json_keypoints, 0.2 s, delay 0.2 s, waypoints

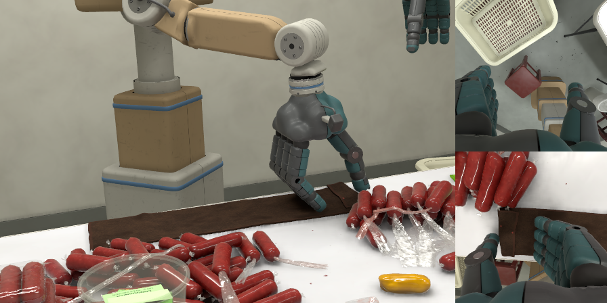R 597 -370 789, 6 7 -100, -72 -69 -9, 77, tips 0 -86 183, 43 17 183, 14 17 183, -14 17 183, -43 17 183. L 653 242 994, 0 0 -100, 0 -100 0, 156, tips 0 97 180, 43 -93 183, 14 -93 183, -14 -93 183, -43 -93 183. Camera 965 -1367 1157, -46 84 -27, 88 47 -5
{"right": {"points": [589.6, -377.7, 908.9, 632.1, -336.2, 793.8, 562.4, -403.2, 784.9], "thumb": [0.0, -85.6, 183.3], "index": [42.7, 17.3, 183.4], "middle": [14.2, 17.3, 183.4], "ring": [-14.2, 17.3, 183.4], "little": [-42.7, 17.3, 183.4]}, "left": {"points": [652.8, 242.0, 1114.2, 652.6, 153.9, 994.1, 652.5, 330.3, 994.3], "thumb": [0.0, 96.6, 180.2], "index": [42.7, -93.4, 183.4], "middle": [14.2, -93.4, 183.4], "ring": [-14.2, -93.4, 183.4], "little": [-42.7, -93.4, 183.4]}}

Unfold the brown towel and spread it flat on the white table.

{"right": {"points": [576.0, -388.5, 904.2, 632.6, -334.6, 798.2, 555.7, -408.0, 775.5], "thumb": [0.0, -96.6, 180.3], "index": [42.7, 18.1, 184.1], "middle": [14.2, 18.8, 184.0], "ring": [-14.2, 18.1, 184.1], "little": [-42.7, 19.2, 184.2]}, "left": {"points": [653.6, 241.3, 1114.5, 653.5, 153.2, 994.4, 653.4, 329.6, 994.6]}}
